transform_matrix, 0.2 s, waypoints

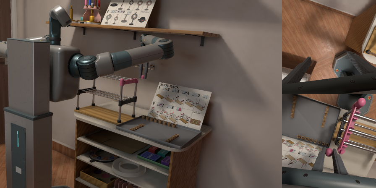R 601 -271 327, 0 0 -100, -9 100 0, 24. L 419 481 260, 0 0 -100, 39 -92 0, 128. Base. Camera -956 -1132 602, 85 47 -22, 50 -86 8
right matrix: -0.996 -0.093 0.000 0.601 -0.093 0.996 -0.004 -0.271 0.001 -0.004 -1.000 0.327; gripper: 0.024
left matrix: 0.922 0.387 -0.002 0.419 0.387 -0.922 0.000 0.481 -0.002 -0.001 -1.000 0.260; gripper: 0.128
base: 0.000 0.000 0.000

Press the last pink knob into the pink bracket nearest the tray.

right matrix: -1.000 0.020 -0.004 0.598 0.020 1.000 0.003 -0.233 0.005 0.003 -1.000 0.332; gripper: 0.000
